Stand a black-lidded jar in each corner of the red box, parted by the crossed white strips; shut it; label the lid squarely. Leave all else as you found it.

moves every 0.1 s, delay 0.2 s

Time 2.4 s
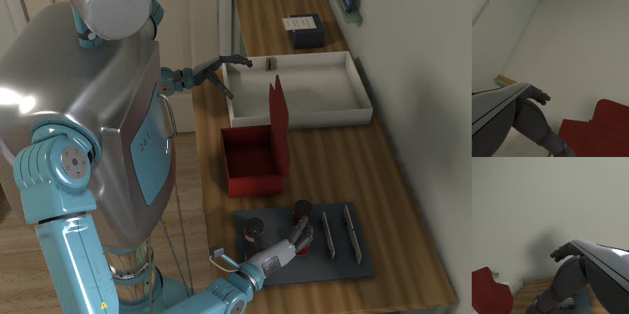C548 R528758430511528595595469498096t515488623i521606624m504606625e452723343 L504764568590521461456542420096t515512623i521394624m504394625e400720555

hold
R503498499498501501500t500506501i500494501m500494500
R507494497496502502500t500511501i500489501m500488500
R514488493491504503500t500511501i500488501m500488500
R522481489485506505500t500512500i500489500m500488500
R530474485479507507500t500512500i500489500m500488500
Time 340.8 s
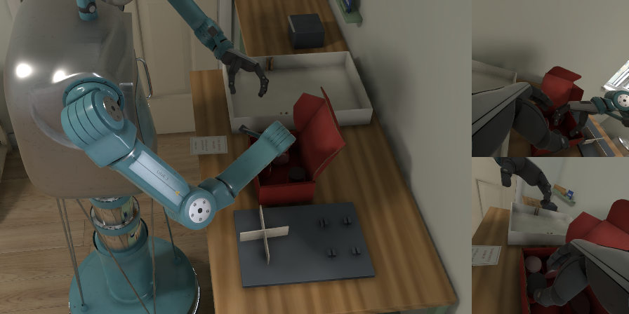C548 R525791520470594517554502584053t515512624i521581625m504581625e478752440 L510762553506538408402487488066t515494625i521413625m504413625e432712634

R499513501500501500500
R499514501500501500500
R500513500
R500512500
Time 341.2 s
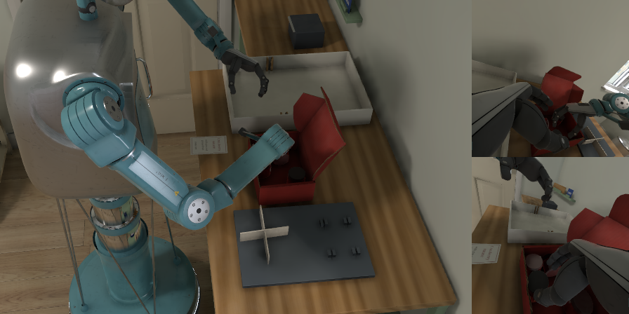C548 R525795521470594517555502584053t515512624i521581625m504581625e476753441 L510762553506538408402487488066t515494625i521413625m504413625e432712634

R500511500
R500511500
R500510500
R500507500
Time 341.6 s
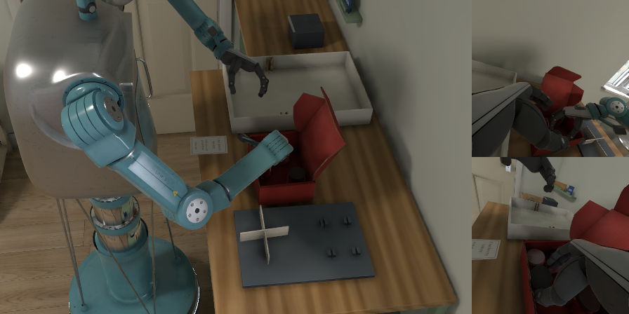C548 R524800521470594517555502583053t515512624i521581625m504581625e475754442 L510762553506538408402487488066t515494625i521413625m504413625e432712634

R500504500
R500503500
hold
Rm500502500
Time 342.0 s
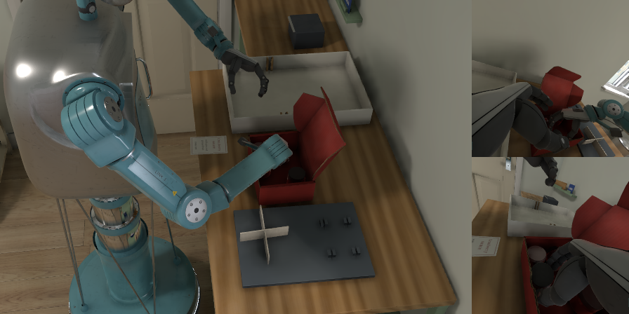C548 R524803521471594518555501583053t515512624i521581625m504580625e475754442 L510762553506538408402487488066t515494625i521413625m504413625e432712634

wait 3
Rt500505500i500495500m500496500
Rm500495500
Rt500505500i500495500
Rt500499500i500501500m500495500
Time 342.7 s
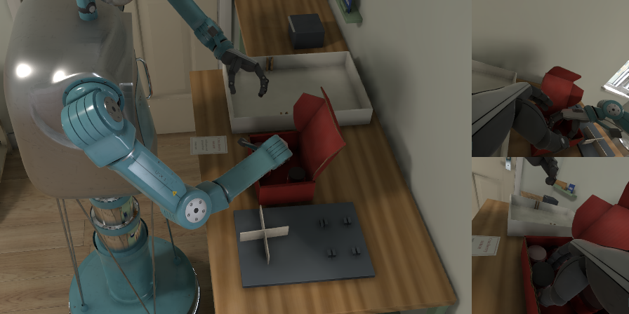C548 R524803521471594517555502583048t515515624i521578625m504577625e475754442 L510762553506538408402487488066t515494625i521413625m504413625e432712634

Rm500495500
Rm500495500
Rm500495500
Rt501503500i500498500m500500499
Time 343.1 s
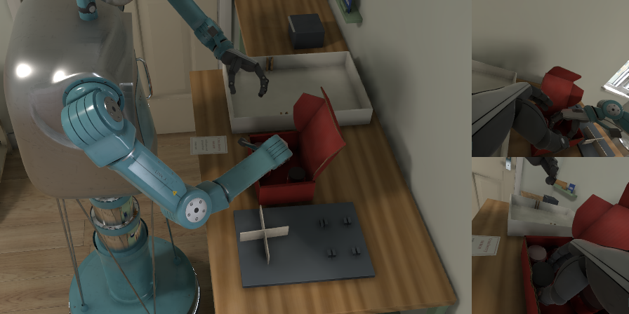C548 R524803521471594517555502583047t515514624i521579626m504572625e475754442 L510762553506538408402487488066t515494625i521413625m504413625e432712634

Rt501507499i500496499m500499499
Rt501509499i500495499
Rm500498500
Ri499495500m500496500
hold
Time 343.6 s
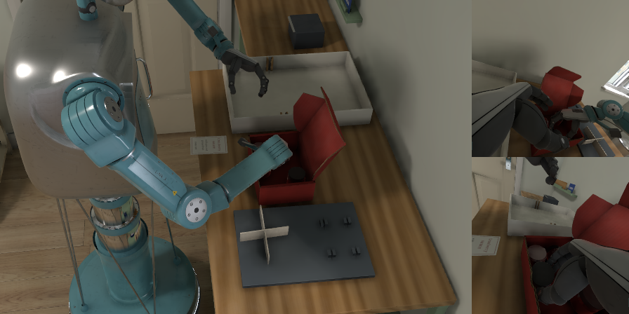C548 R525803521471594517555502584043t515516624i521577625m504571625e475754442 L510762553506538408402487488066t515494625i521413625m504413625e432712634

Rt500508499
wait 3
R501499498
R502498495
R504498492
R505498489
R505498485
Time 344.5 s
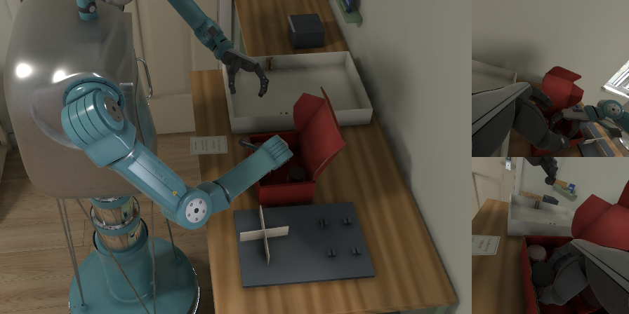C548 R525803519471594517555502583043t515516624i521577625m504571626e475754441 L510762553506538408402487488066t515494625i521413625m504413625e432712634

R505499483
R505500482
R505499482
R505499482
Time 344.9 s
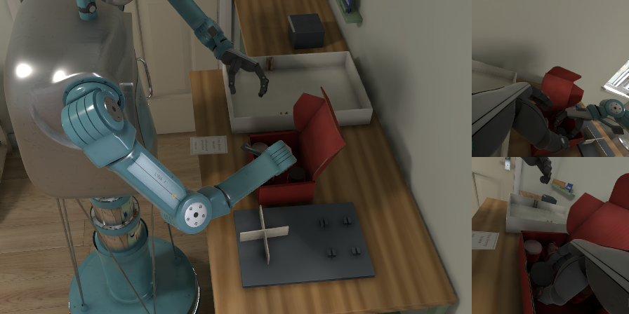C548 R527802513471594517555502584043t515516624i521577626m504571626e475754437 L510762553506538408402487488066t515494625i521413625m504413625e432712634

R504501486
R503502489
R502502494
R501501497
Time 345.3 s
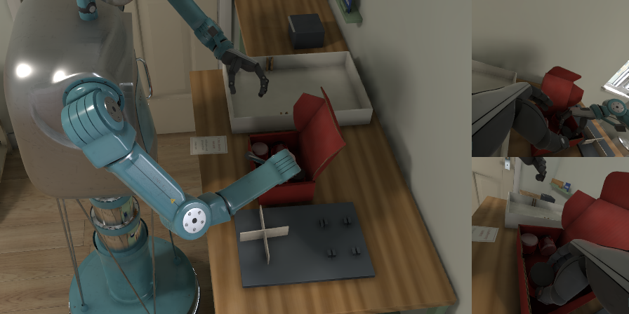C548 R529803506471594517555502584043t515516624i521577626m504571626e475753433 L510762553506538408402487488066t515494625i521413625m504413625e432712634

R500501499
hold
hold
Rt499504500i500497500m500498500
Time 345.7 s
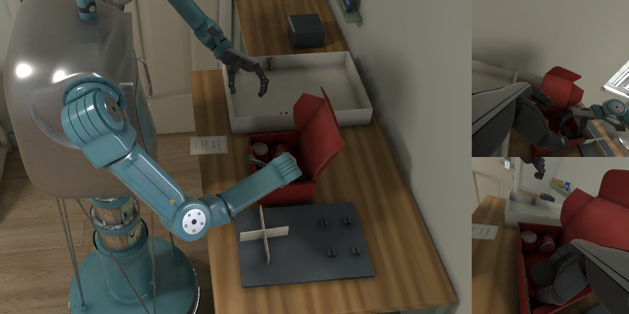C548 R530803506471594517555502583043t515516624i521577626m504571626e475753433 L510762553506538408402487488066t515494625i521413625m504413625e432712634

Rt499500500i500499500m500499500
Rt500499500i500501500m500501500
Rt500498500i500502500m500502500
Rt500497500i500503500m500503500
Rt500496500i500503500m500503500
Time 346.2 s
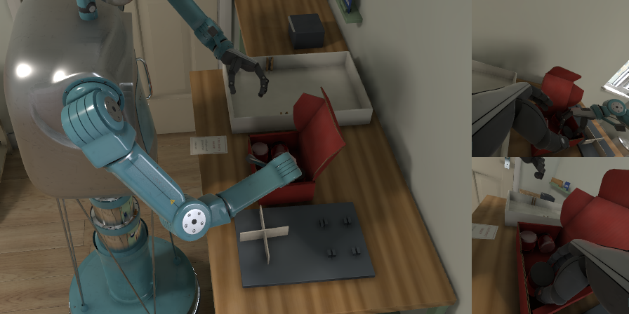C548 R530803506471594517555502583045t515515624i521579626m504572626e476753433 L510762553506538408402487488066t515494625i521413625m504413625e432712634

Rt500495500m500503500
Ri499500500
Rt499495499i500499500
Rt499495499
R500498499t498495499
R500494500
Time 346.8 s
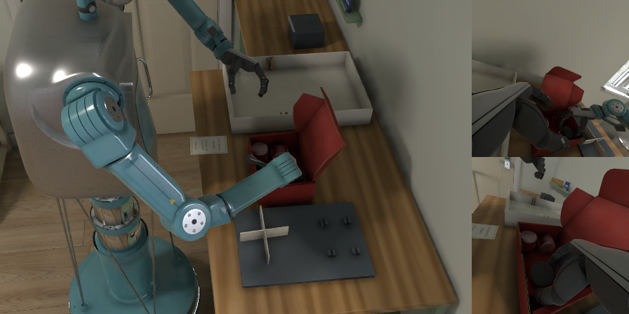C548 R529803506471594517555502583052t516512624i521581626m504576626e476753433 L510762553506538408402487488066t515494625i521413625m504413625e432712634

R500486501500501500500t498496500
R501478502500502501500
R502475505501506502500t500501501m500502500
R504476509503512504500t501505501m500505500
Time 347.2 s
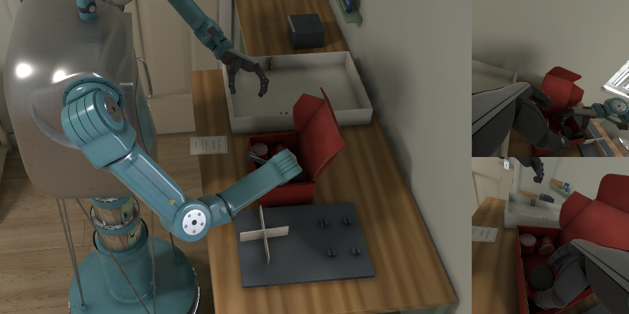C548 R529798506470594517556502583055t514508624i521581626m504576626e476753432 L510762553506538408402487488066t515494625i521413625m504413625e432712634

R505482513504518506500
R507490517505523508500
R509497520505527509500
R510502524505528510500e493507517
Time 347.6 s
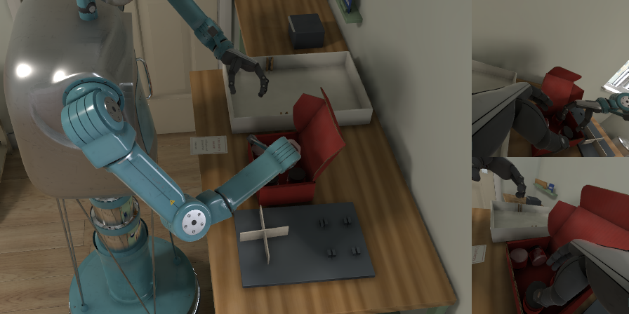C548 R532790511469590529574504567053t515513625i521581626m504581626e475754434 L510762553506538408402487488066t515494625i521413625m504413625e432712634

R510504525506527509500e499502513
R509506524505524508500e503499509
R507505519504519506500e504498508
R505504514503513504500e503499507
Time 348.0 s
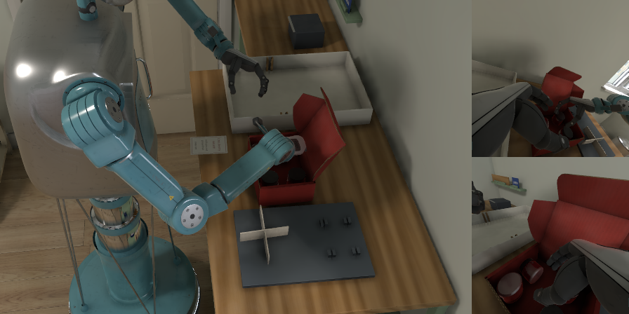C548 R536791522471584547592512536053t515513625i521581626m504581626e474755440 L510762553506538408402487488066t515494625i521413625m504413625e432712634

R503502508502507502500e501499504
R501501503500503501500
hold
hold
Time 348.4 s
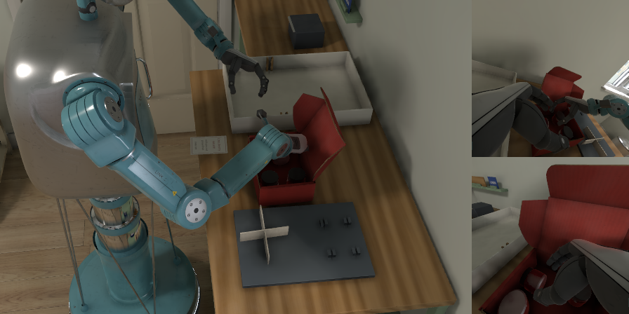C548 R537792526474581552596515524053t515513625i521581626m504581626e475754442 L510762553506538408402487488066t515494625i521413625m504413625e432712634

R500504500t500497500i500503500m501502500
R500508500
R501514501
R501519502
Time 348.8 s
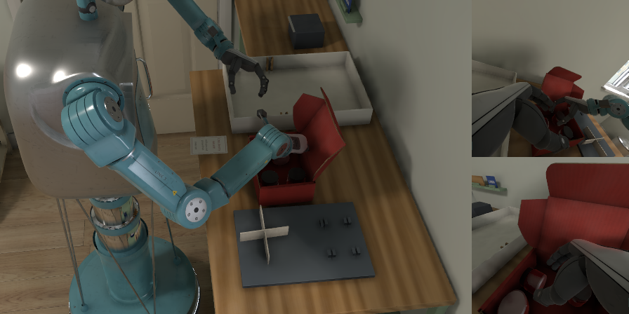C548 R537794526474581552596515524056t515511625i521583626m504582626e475755442 L510762553506538408402487488066t515494625i521413625m504413625e432712634

R501521503
R501521503
R501521504m499502499
R502518505
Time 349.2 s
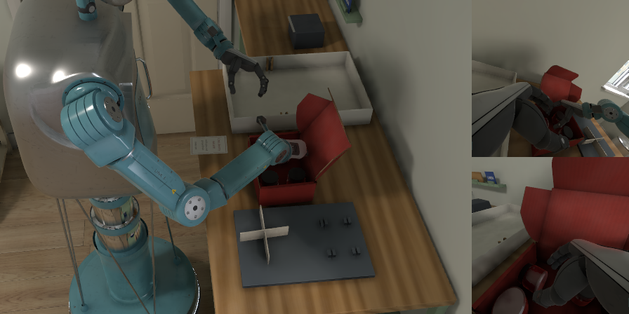C548 R537801527475581552596514524057t515510625i521583626m505582626e474755445 L510762553506538408402487488066t515494625i521413625m504413625e432712634

R501512507m499503499
R500508507500500500500
R500505508m499503500
R500503509
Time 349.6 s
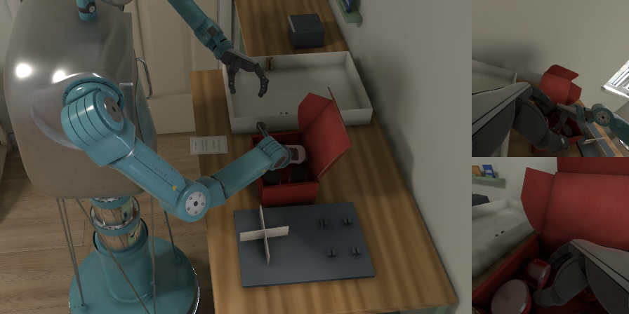C548 R537807529475581552596514524058t515510625i521583626m504583625e474755448 L510762553506538408402487488066t515494625i521413625m504413625e432712634

R500501508
R499501506
Rt502499500
Rm501501500
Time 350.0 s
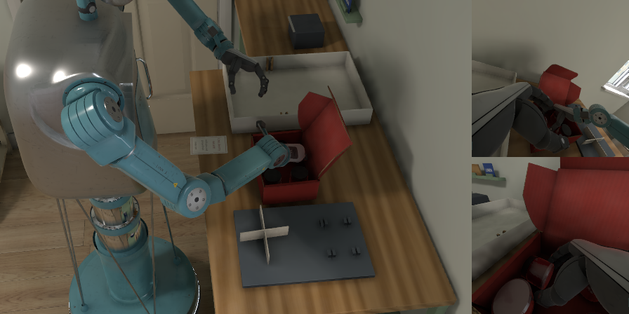C548 R537808532475582552596514524058t513511624i521584626m503584625e474755451 L510762553506538408402487488066t515494625i521413625m504413625e432712634

Rt503498500
hold
Rt503498500
Rt502503500i500496500m500496500
Rt501503500m500495500
Rt501501500i501500500m500501500
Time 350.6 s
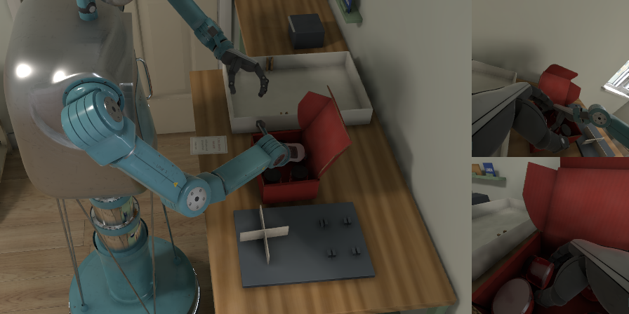C548 R537808532475581552596514524054t514513624i521582626m504582625e474755451 L510762553506538408402487488066t515494625i521413625m504413625e432712634

Rt501503500i500499500m500501500
Rt502509500i500495500m500498500
hold
Rt501507499i500494499m500496499
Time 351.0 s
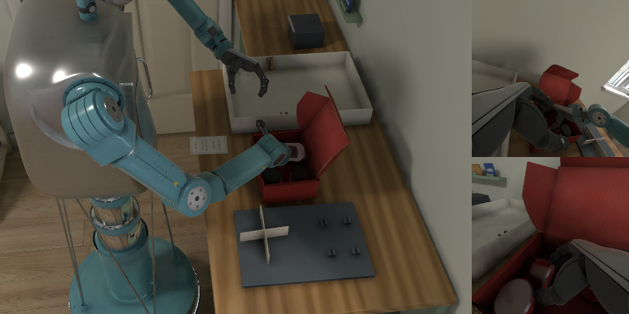C548 R537808532474581552596514524050t514516624i521581626m504581625e474755451 L510762553506538408402487488066t515494625i521413625m504413625e432712634

Rm500497500
Rt500504499i500496499m500498500
R500500501t500503500i500497500m500499500
R501500502t500502500i500498500
R501500503m500501500
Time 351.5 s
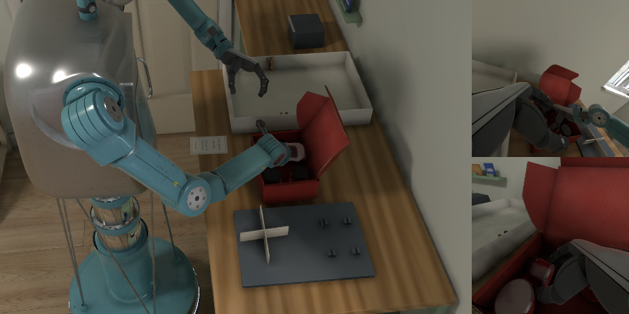C548 R537808532474581552596515524049t515516624i521581625m504579625e474755451 L510762553506538408402487488066t515494625i521413625m504413625e432712634

R501500504t501502500
R501500504
hold
hold
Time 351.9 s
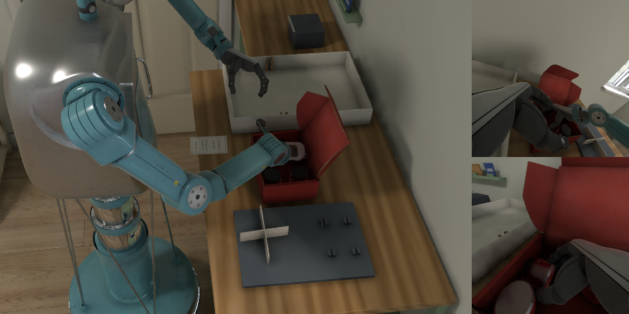C548 R538808533474581552596515524049t514516624i521581625m504580625e475754452 L510762553506538408402487488066t515494625i521413625m504413625e432712634

hold
Rt501505500i500496500m500499500
Rt502510499i500493500m500497500
Rt502512498i500492499m500496499
Rt502512498
Rt502512498i499491499m500496499
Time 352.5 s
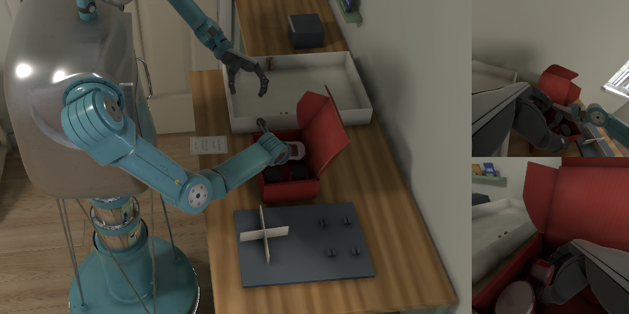C548 R538808534475581552596514524048t514517624i521580626m504579625e475754453 L510762553506538408402487488066t515494625i521413625m504413625e432712634

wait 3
R500499500
R500499499
R500497497
R501495495
R500493494
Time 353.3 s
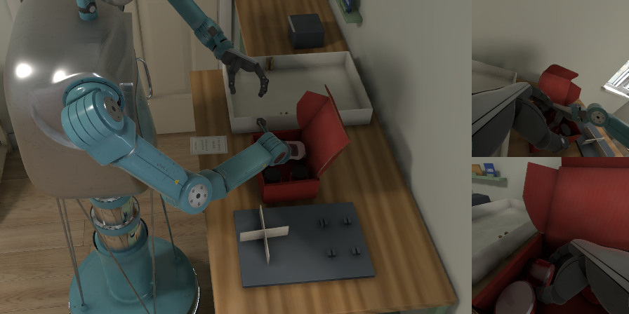C548 R538807534474581552596514524047t515517624i521580625m504579625e475754452 L510762553506538408402487488066t515494625i521413625m504413625e432712634

R500491494
R499489495
R499489496
R499491497
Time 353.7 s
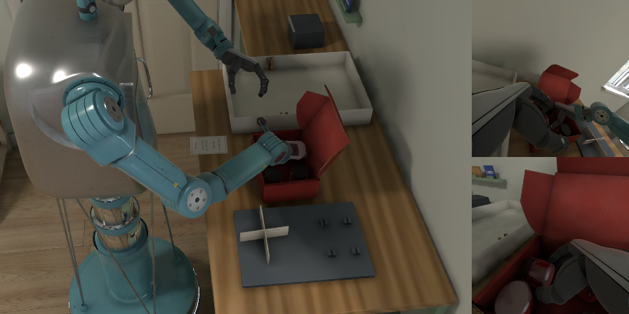C548 R538804531475581552596514524047t515517624i521580625m504579625e474755449 L510762553506538408402487488066t515494625i521413625m504413625e432712634

R499494498t500512498
hold
hold
hold
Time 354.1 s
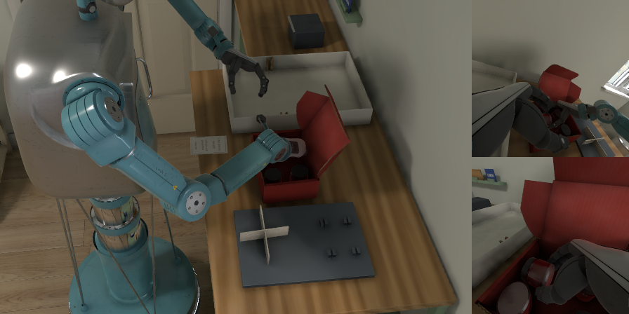C548 R537801530475581552596514524047t514517624i521579625m504579625e474755448 L510762553506538408402487488066t515494625i521413625m504413625e432712634

R499496500 L501499499502501497500t501499500i500501500m500501500
R499492499 L502498497504503494500t501495500i500504500m500502500
R498485498 L503496494506507489500t500499500i500501500m500501500
R497479497501500500500 L504493492509510485500
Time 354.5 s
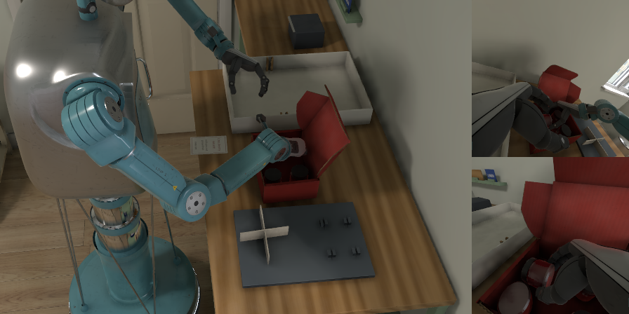C548 R537800530474581552596514524047t514517624i521579625m504579625e474755447 L511762552506540408401491490064t515493625i521414625m504414625e432712634

R494474496503500500500 L505492491512513480500
R492472495505501501500e500500482 L505490489514514477500
R489473494509502501500e496502479 L505491488514515476500
R488476494514503502500e488506478 L505491488514515476500e511501496
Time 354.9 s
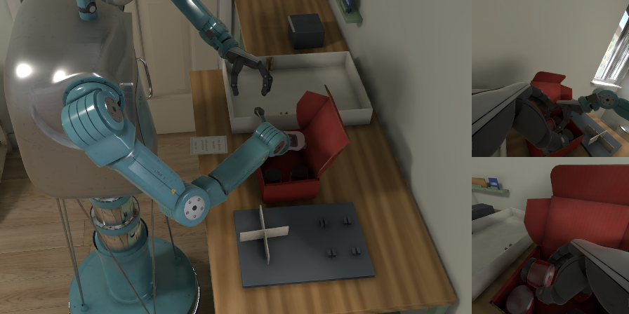C548 R535790529475579555596514524047t514517624i521579625m504579625e474755443 L512759549503553415402518508063t515492625i521414625m504414625e436711633

R485480493518503502500 L506490488514515476500e511500496
R483482492521504502500 L505490488514515477500
R482483492522504502500 L505490488514515476500
R482484492523504503500 L504492488514514477500
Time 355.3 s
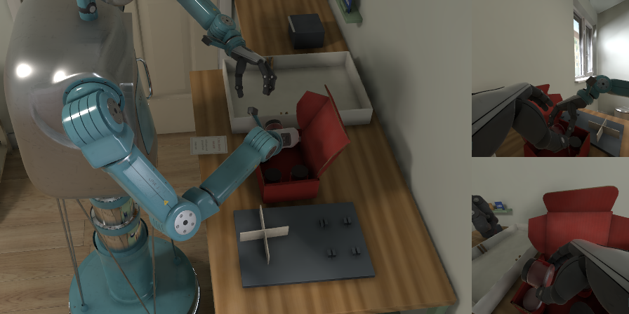C548 R529781527476564573597511522047t513517624i521579625m504579625e466759434 L515756544507568427417545534063t515493625i521414625m504414625e441711631

R483484493522504503500 L504493489513513479500
R483484493522504502500 L503493490511511482500
R484485494520504502500 L503495494508508487500
R486488495517504502500 L501497496505505491500
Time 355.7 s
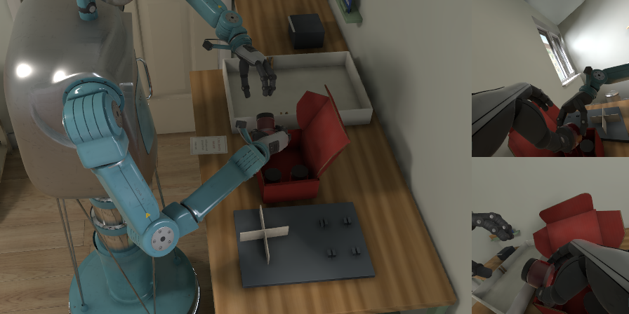C548 R522773524479537591598508520047t513517624i521579625m504579625e455762427 L517753540516578439442557557063t515493625i521414625m504414625e446709630

R490491497513502502500 L501498498502503496500
R494495498508501501500 L500499499
R498497499 L500500500500500500500
hold
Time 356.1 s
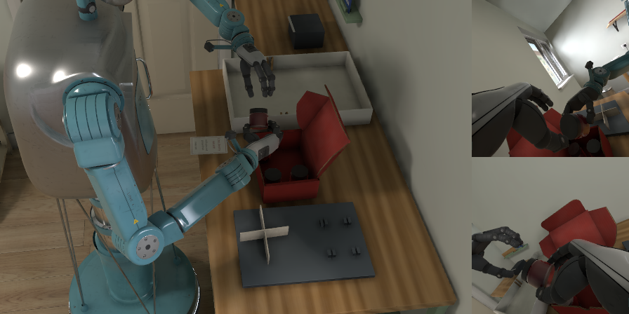C548 R518768523482518597598507517047t513517624i521579625m504579625e449762423 L518752539519579442450559563063t515493625i521414625m504414625e448708629

R500500500501500500500t503512498i500492499
R500500500
hold
hold
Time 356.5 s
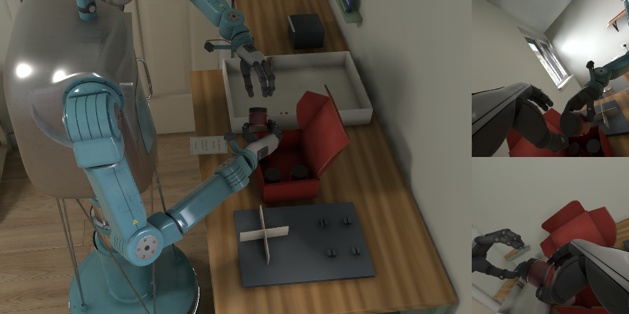C548 R518768523482517597598507517047t514517624i521579625m504579625e449762423 L517752539520579442449559563063t515493625i521414625m504414625e447708629

hold
hold
R499500501
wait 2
R500499500
hold
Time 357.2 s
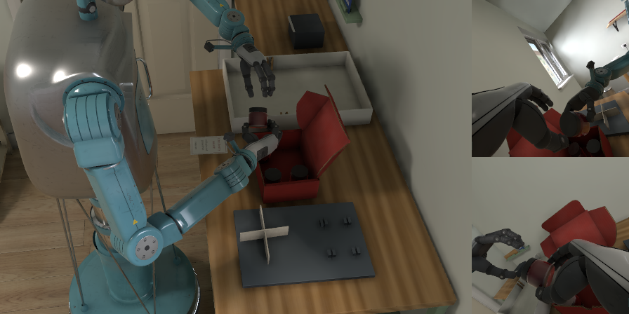C548 R517768523482517597598507517047t514517624i521579625m504579625e449762423 L517752539520579442449559563063t515493625i521414625m504414625e447708629

hold
L500503498
L500506494
L499511490501500499500
L499514486501499498500
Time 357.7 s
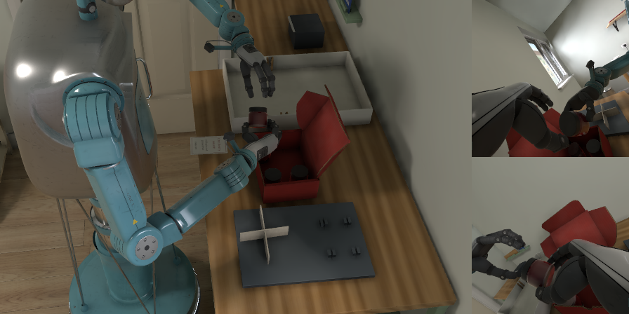C548 R517768523482517597598507517047t514517624i521579625m504579625e449762423 L517754538520579442449559563063t515493625i521414625m504414625e448709629

L499514485
L499513487
L500509490
L500506494
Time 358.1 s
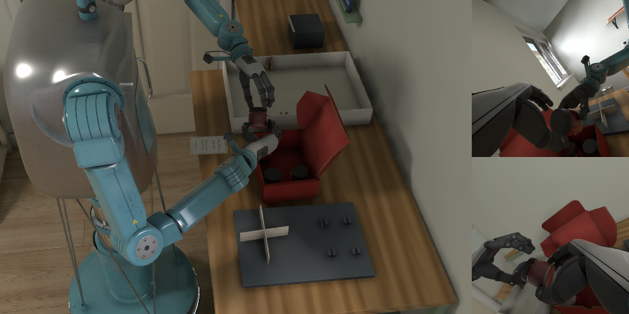C548 R517768523482517597598507517047t514517624i521579625m504579625e449762423 L517759533521579443450559563063t515493625i521414625m504414625e450714626

Rt501512498 L500503497
hold
hold
hold
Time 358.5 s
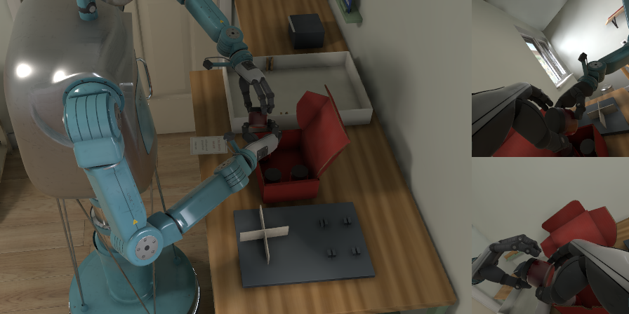C548 R517768523482517597598507517047t514517624i521579625m504579625e449762423 L517761531521579443450559563063t515493625i521414625m504414625e451716625

Lt500496500i500505500m500505500
hold
Lt500496500i500505500m500505500
Lt500496500i500505500m500505500
Lt500496500i500505500m500505500
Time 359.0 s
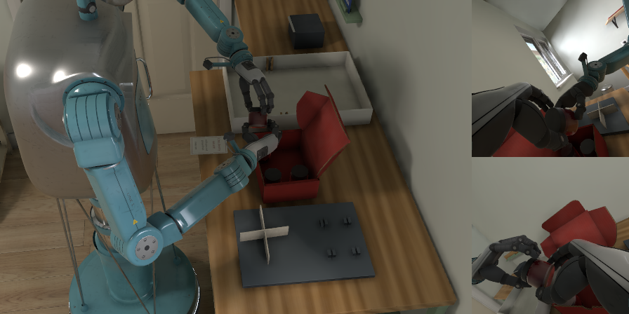C548 R517768523482517597598507517047t514517624i521579625m504579625e449762423 L517761531521579443450559563055t515489625i521419625m504419625e451715625

Lt500496500i500505500m500505500
Lt500502500i500505500m500505500
Li501500500m500505500
Lt500498500i500501500m499500500
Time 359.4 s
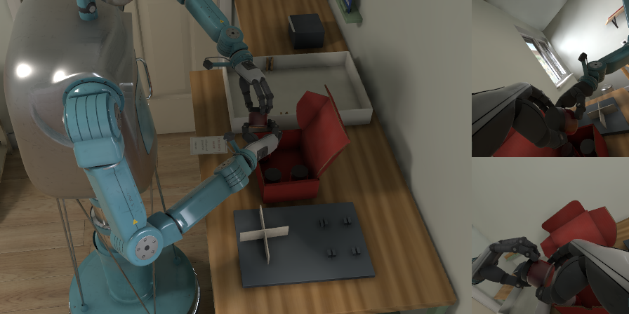C548 R517768523482517597598507517047t514517624i521579625m504579625e449762423 L517761531521579443450559563048t515488625i521424626m504425625e451715625

Lt500490499i500504499
Lt501484498i499508498m500502499
Lt501483497i500510498m501505498
Lt501485498
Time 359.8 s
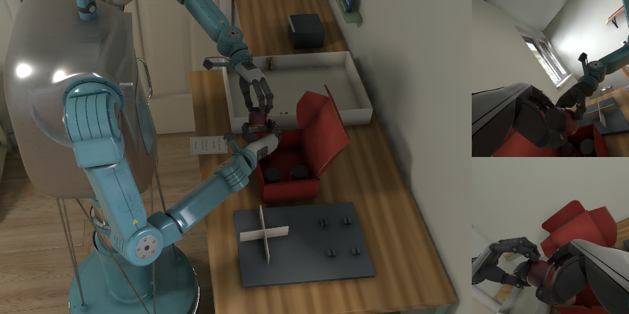C548 R517768523482517597598507517047t514517624i521579625m504579625e449762423 L517761531521579443450559563046t515486624i521425625m504425625e451715625

Lt501484498i500512498m500506499
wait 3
Rt501506500i500496500m500498500
R500500500t499500500i500499500m500499500
Rt500499500i500501500m500501500
Rt500499500i500502500m500502500
Rt500498500i500502500m500503500
Rt500498500i500503500m500503500
